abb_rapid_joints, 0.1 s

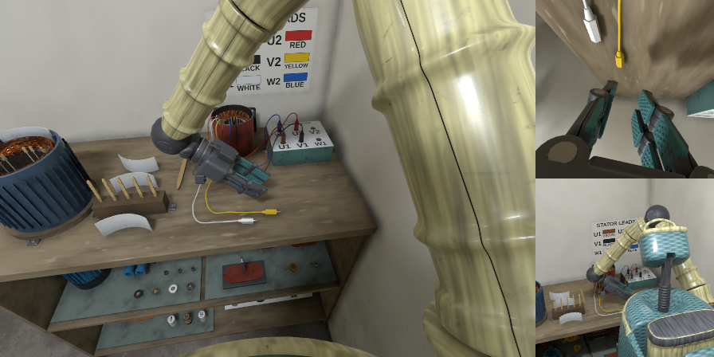R joints 136 -7 38 105 -49 -91 -2, 594 -39 97, -15 -79 -60, 95 -28 13, 32. Torso joints 513. Camera 133 -10 547, 73 -9 -68, -12 -99 0
MoveAbsJ [135.6,-7.1,38.0,105.3,-49.3,-91.0,-1.9], vmax, fine, tool0;
g_MoveTo 31.6;
Set_torso [513.5];

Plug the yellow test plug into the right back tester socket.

MoveAbsJ [133.8,-9.0,38.7,105.6,-50.7,-93.2,-6.9], vmax, fine, tool0;
